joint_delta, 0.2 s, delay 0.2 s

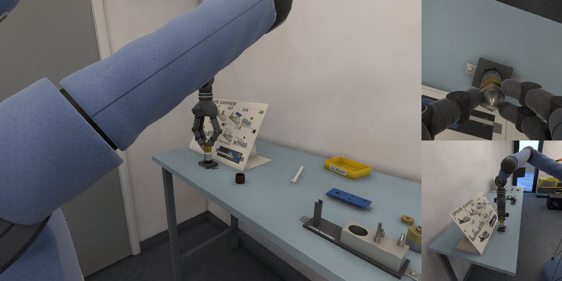R joints 120 7 -107 91 -76 30 74, 740 131 116, 0 0 -100, -16 99 0, 20, tips 0 -23 176, 15 20 178, -15 20 178. Torso joints 533. Base. Camera 141 -574 389, 63 72 -28, 74 -67 -3

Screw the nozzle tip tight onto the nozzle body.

R472505538494458473927485t500512495i500489497m500492497 T501 B500500500
